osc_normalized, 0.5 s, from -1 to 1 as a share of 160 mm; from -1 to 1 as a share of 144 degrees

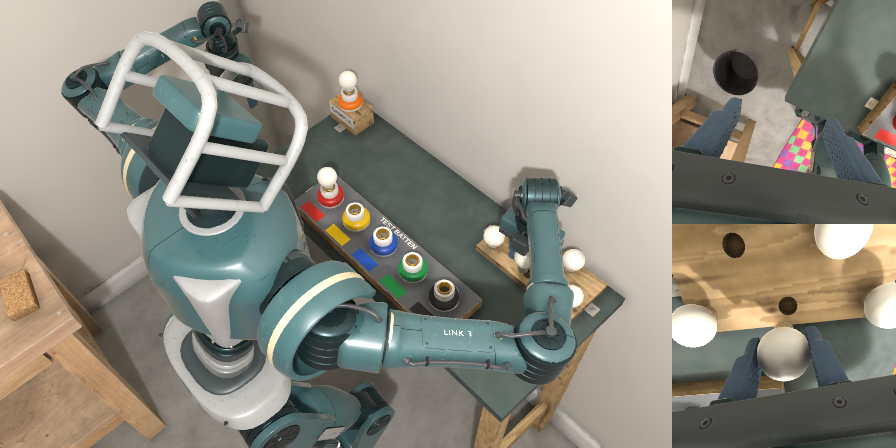R 506 -252 87, 1 -1 -100, 13 -99 1, 42. L 314 456 202, 1 0 -100, 22 -97 0, 80. Base. Camera -130 -609 1195, 30 50 -81, 76 -64 -11

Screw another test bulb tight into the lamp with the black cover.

[-0.624, 0.242, 0.234, -0.001, 0.000, 0.132, 0.41, 0.000, 0.000, 0.000, 0.000, 0.000, 0.000, -0.45, 0.000, 0.000, 0.000]
